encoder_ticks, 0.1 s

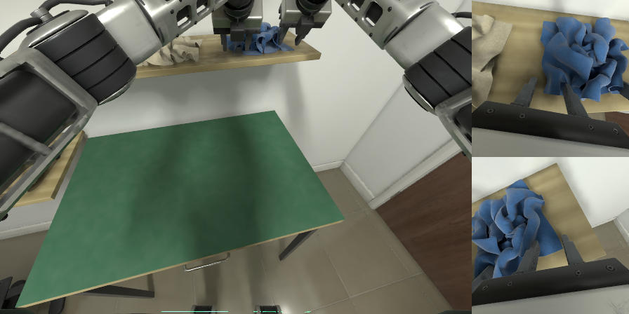R joints 91 15 -62 46 57 -75 24, 719 -157 1177, 61 7 -79, 7 -100 -3, 44. L joints 94 -4 -70 43 50 -80 46, 679 1 1174, 62 2 -79, 3 -100 0, 52. Torso joints 481. Base. Head 0 50. Camera 117 0 1350, 64 0 -77, 0 -100 0
3079,2220,1342,2576,2694,1200,2319,44,3116,2002,1253,2538,2618,1139,2576,52,481,0,0,2048,2049,2617

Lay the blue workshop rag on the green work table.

3072,2223,1341,2583,2691,1204,2323,44,3113,2003,1252,2541,2616,1140,2578,52,481,0,0,2048,2049,2616
